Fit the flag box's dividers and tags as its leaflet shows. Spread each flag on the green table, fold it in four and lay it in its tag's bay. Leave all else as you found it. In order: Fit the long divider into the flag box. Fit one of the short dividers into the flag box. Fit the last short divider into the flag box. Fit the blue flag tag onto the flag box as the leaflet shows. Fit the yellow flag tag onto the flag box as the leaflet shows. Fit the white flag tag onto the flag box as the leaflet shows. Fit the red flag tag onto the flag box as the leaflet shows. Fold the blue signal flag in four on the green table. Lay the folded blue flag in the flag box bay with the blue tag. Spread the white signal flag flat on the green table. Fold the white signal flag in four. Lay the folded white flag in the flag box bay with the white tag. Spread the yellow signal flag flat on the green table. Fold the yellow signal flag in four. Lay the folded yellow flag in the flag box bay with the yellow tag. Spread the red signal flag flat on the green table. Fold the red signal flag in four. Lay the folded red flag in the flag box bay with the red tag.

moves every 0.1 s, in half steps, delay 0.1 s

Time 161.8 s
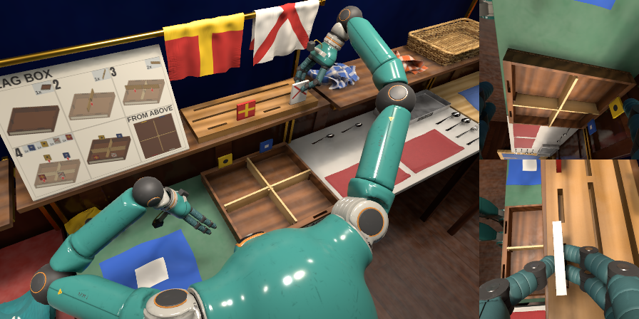C545 R554634468452584476453498588002t500491645i512509646m488509646e606612416 L471693384536586535434497575126t500575645i512426647m488426647e397677322

R521494427507498506500
R519512428506500504500
R513528435505498502500
R511546444
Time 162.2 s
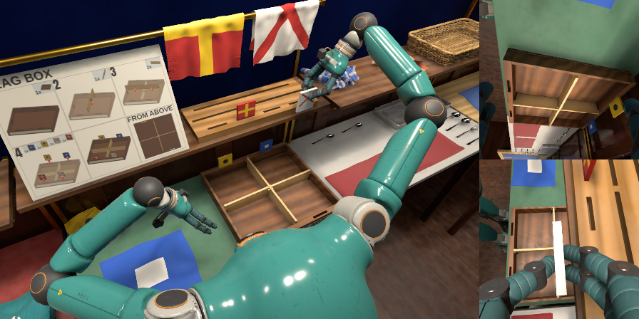C545 R558636454450584480452492588002t500491645i512509646m488509646e625619408 L471693383536586535434497575126t500575645i512426647m488426647e397677322

R509558451
R508564454
R507568457501498502500
R508570465500498500500
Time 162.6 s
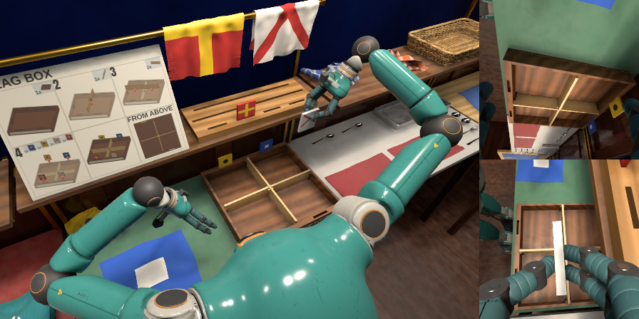C545 R560650443449584480451491587002t500491644i512509646m488509646e635628402 L471693384536586535434497575126t500575645i512426647m488426647e397677322

R511574474
R512576482497500499500
R514578486
R515578488
